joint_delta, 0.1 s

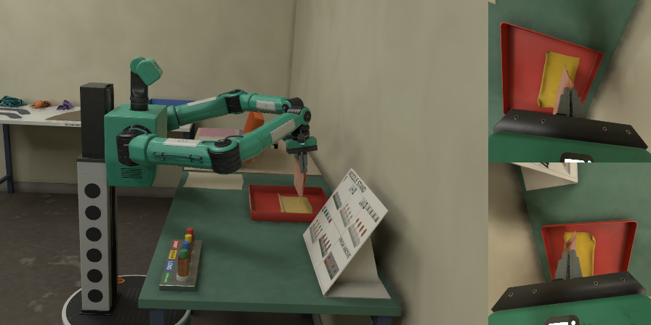R joints 95 33 -76 77 -97 100 -52, 719 -212 207, 16 0 -99, -98 -10 -16, 3. L joints 106 9 -96 64 -82 88 -30, 720 3 208, 16 -1 -99, 98 9 16, 2. Torso joints 514. Base. Camera 433 -2031 713, 3 97 -26, 100 -2 5

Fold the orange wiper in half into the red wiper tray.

R501470495453485484481502 L494496496465488494469498 B500500500
